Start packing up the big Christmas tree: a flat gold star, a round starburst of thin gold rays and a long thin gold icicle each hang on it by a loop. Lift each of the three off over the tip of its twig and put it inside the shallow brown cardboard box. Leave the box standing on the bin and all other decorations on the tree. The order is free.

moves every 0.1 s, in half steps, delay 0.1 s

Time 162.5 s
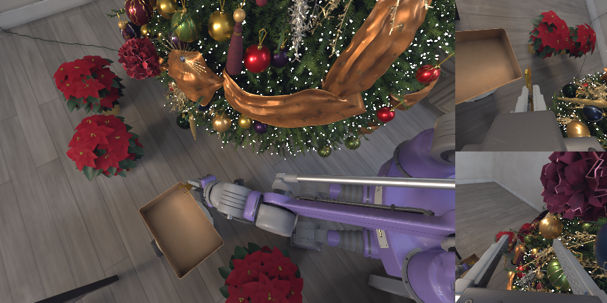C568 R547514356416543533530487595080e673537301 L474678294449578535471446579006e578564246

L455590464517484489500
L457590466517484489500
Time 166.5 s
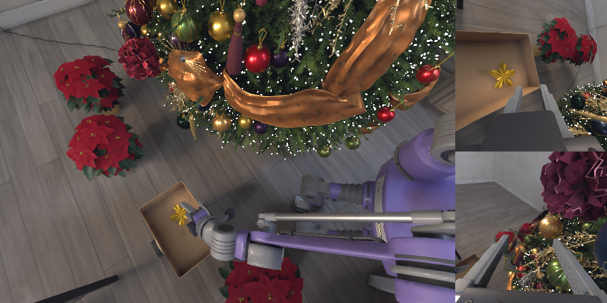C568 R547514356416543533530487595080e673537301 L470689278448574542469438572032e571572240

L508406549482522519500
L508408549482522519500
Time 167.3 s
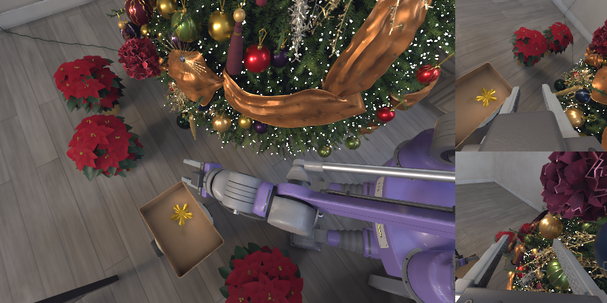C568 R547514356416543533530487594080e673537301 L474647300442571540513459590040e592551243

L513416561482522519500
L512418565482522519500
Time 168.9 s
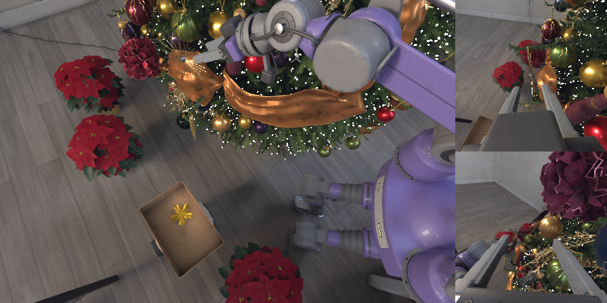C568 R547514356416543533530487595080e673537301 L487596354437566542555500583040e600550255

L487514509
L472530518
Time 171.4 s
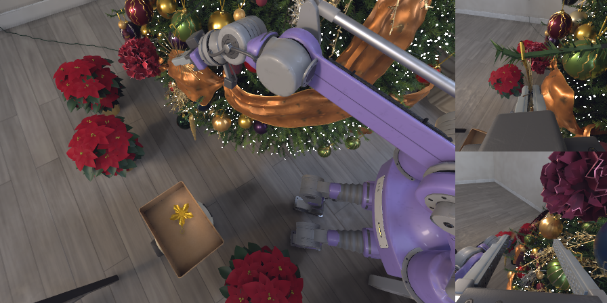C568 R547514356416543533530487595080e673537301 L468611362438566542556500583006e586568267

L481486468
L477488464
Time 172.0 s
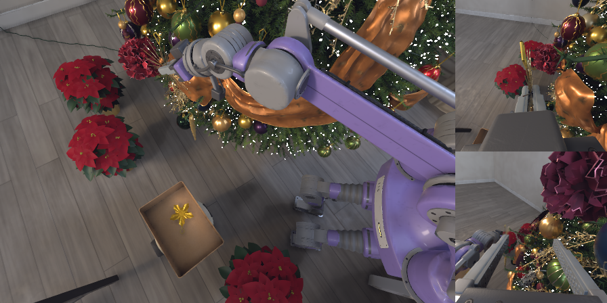C568 R547514356416543533530487595080e673537301 L461608351438566543556500583006e584567263

hold
hold
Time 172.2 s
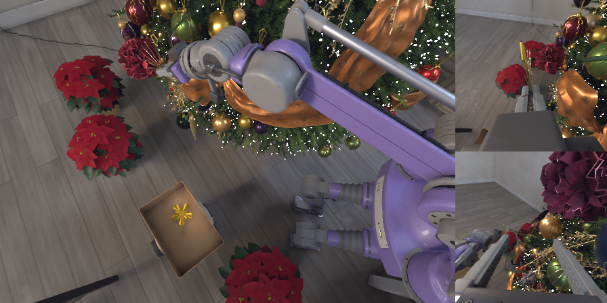C568 R547514356416543533530487595080e673537301 L461607351438565543556500583006e583567263

L496516482504494496500
L489532461509490493500
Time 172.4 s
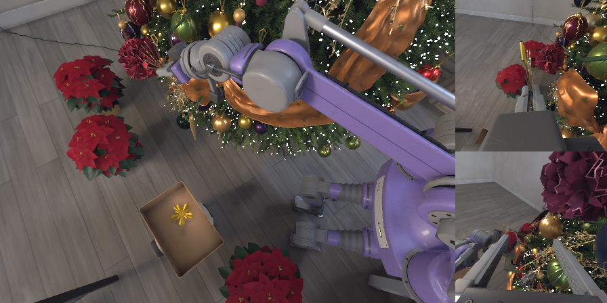C568 R547514356416543533530487595080e673537301 L461608350438566542556499583006e583567263

L489552443513486487500
L492570433516480483500
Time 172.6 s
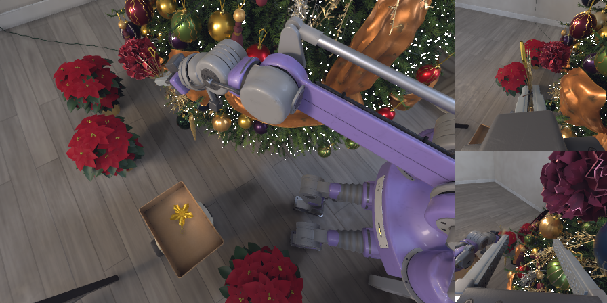C568 R547514356416543533530487595080e673537301 L459612345438566542551494586006e584565260

L494578431518478483500
L494582431518478483500
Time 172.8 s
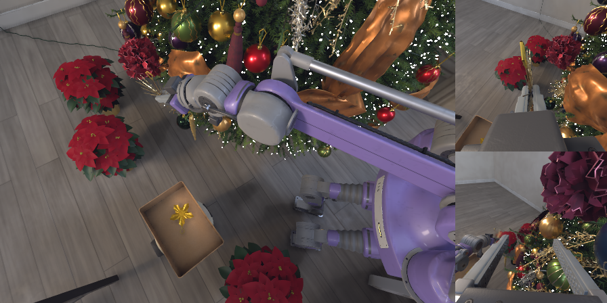C568 R547514356416543533530487595080e673537301 L459621337438567542543485589006e584563257

L496584431518478481500
L496584431518478481500
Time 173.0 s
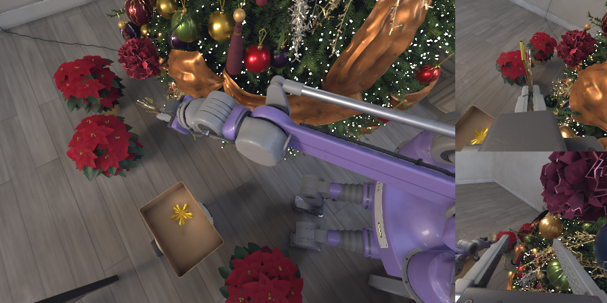C568 R547514356416543533530487595080e673537301 L458630330439568541535476591006e584562254

L498584434518478481500
L498584434516480481500
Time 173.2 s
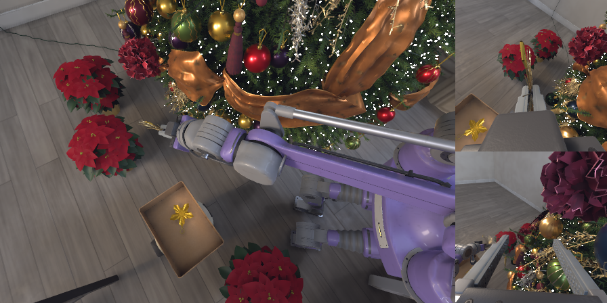C568 R547514356416543533530487595080e673537301 L458640322440569541525467591006e583562252

L498586434516480481500
L498586436518478481500
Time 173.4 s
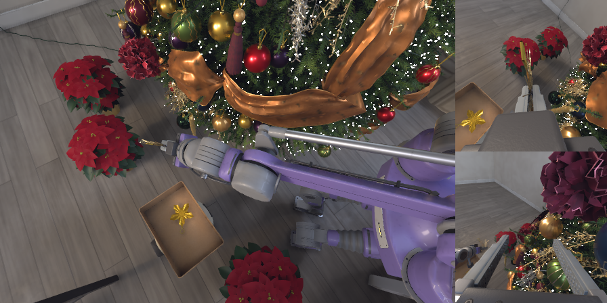C568 R547514356416543533530487595080e673537301 L457649314442570541515460590006e581563250

L498586436518478483500
L500586436518478483500
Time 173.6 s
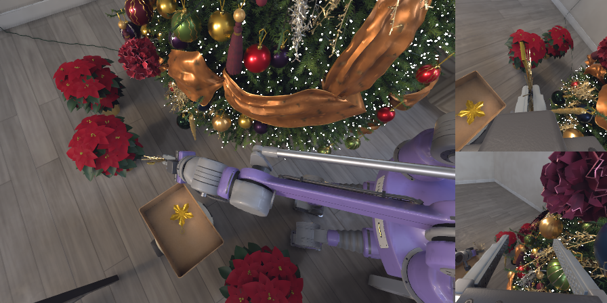C568 R547514356416543533530487595080e673537301 L457659307443571541505453588006e578565249

L500586436518478481500
L497586438518478481500
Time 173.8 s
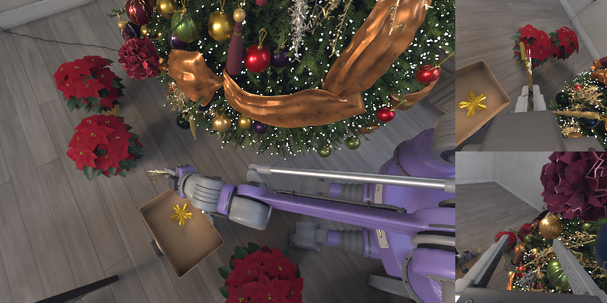C568 R547514356416543533530487595080e673537301 L457668300444572541494447584006e575568247

L499588440518478481500
L499588440518478483500
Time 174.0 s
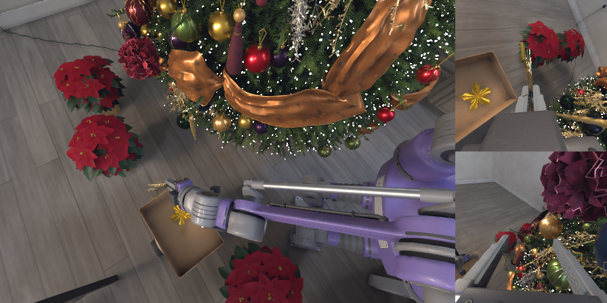C568 R547514356416543533530487595080e673537301 L457678293445572542483441579006e571572246

L499590440518478483500
L499590442518478481500
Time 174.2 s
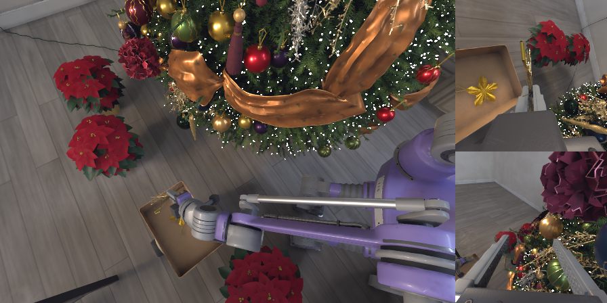C568 R547514356416543533530487595080e673537301 L457688286446573542473437573006e568578244

L501590444518480481500
L501590446516480483500
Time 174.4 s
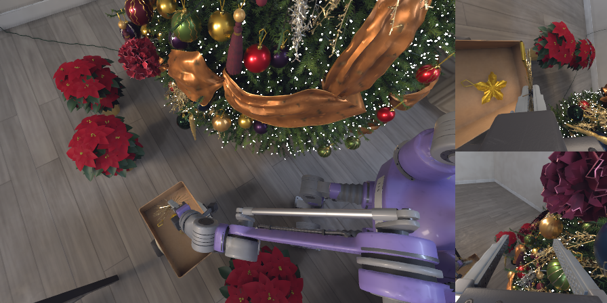C568 R547514356416543533530487595080e673537301 L457698280448573543462435566006e564584241

L500586454516480483500
L501580466513482485500
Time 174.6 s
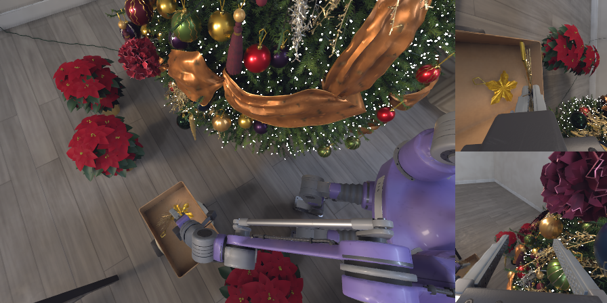C568 R547514356416543533530487595080e673537301 L457708274449574544454433558006e560591239

L500562480509488491500
L501546490505494494500
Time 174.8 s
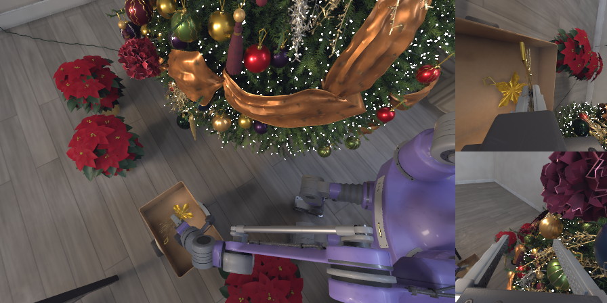C568 R547514356416543533530487595080e673537301 L457717271450574545447433552006e557598237

L500536496
L500528500
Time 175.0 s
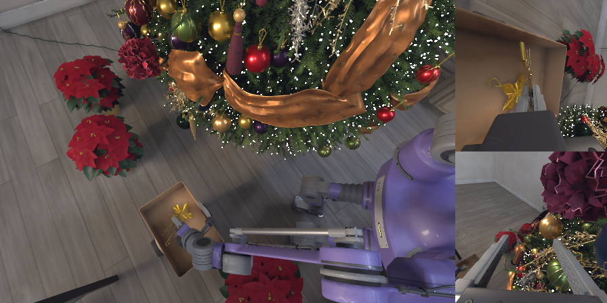C568 R547514356416543533530487595080e673537301 L457721270450574545445433550006e556603237

L500516500
hold
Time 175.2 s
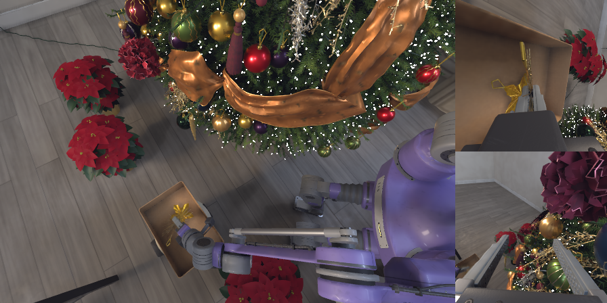C568 R547514356416543533530487595080e673537301 L457724270450574545445433550006e556606237

R500500500
hold
L500500500500500500538
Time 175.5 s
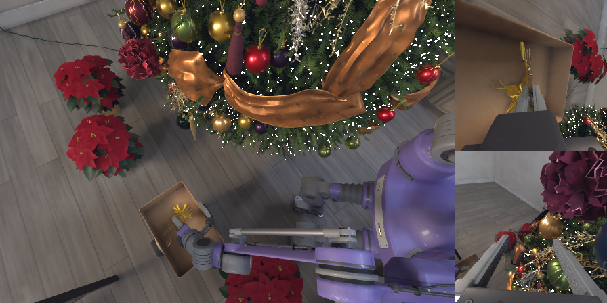C568 R547514356416543533530487595080e673537301 L457724270450575545445433550006e556607237

hold
hold
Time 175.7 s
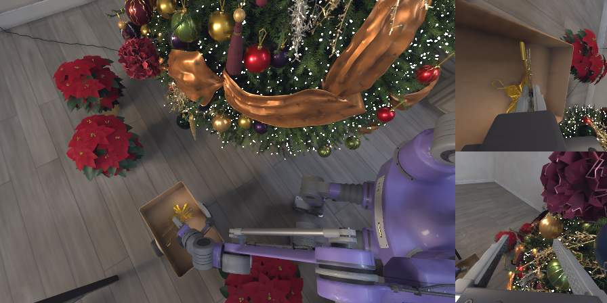C568 R547514356416543533530487595080e673537301 L457724270450575545445433550013e556607237

hold
hold
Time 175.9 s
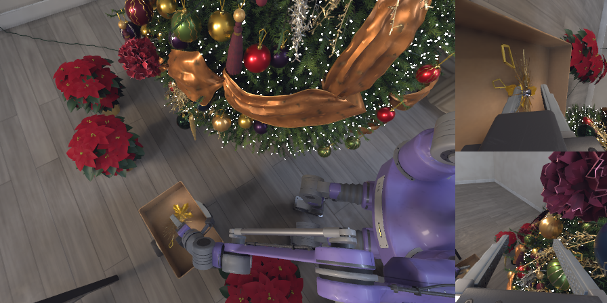C568 R547514356416543533530487595080e673537301 L457724270450574545445433550042e556607237

hold
hold
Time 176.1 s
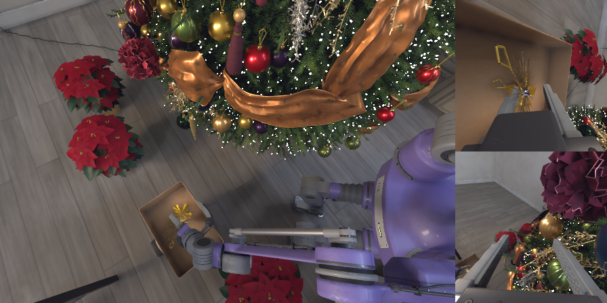C568 R547514356416543533530487595080e673537301 L457724270450574545445433550044e556607237

hold
hold
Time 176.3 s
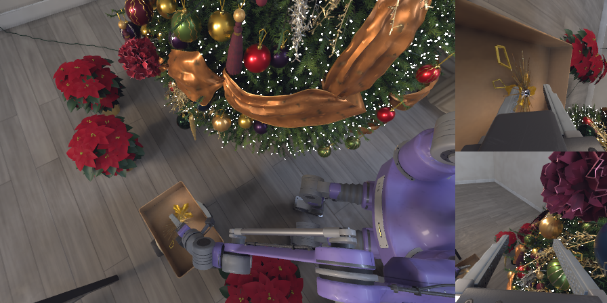C568 R547514356416543533530487595080e673537301 L457724270450574545445433550044e556607237

hold
L515500487
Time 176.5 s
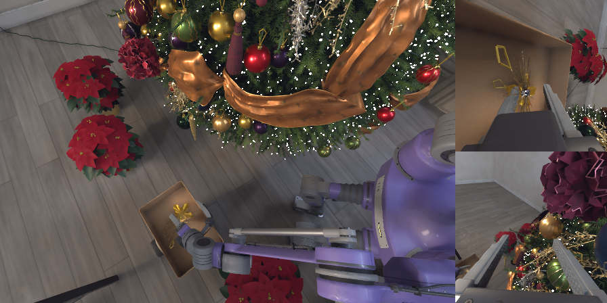C568 R547514356416543533530487595080e673537301 L457724270450574545445433550044e556607237

L528502474
L535502467
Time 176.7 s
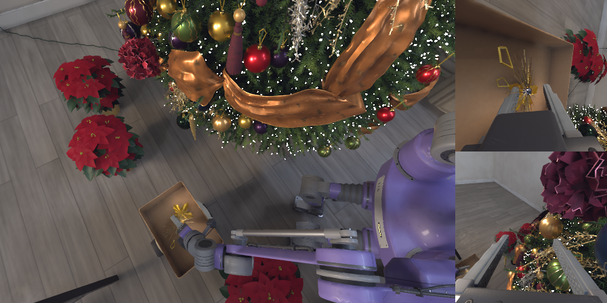C568 R547514356416543533530487595080e673537301 L459724268450575545445433550044e556606236

L539504467
L539502465
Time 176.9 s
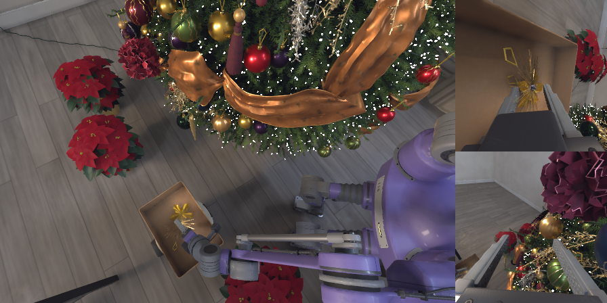C568 R547514356416543533530487595080e673537301 L463725265450574545445433550044e556604234

L539496465
L535472469
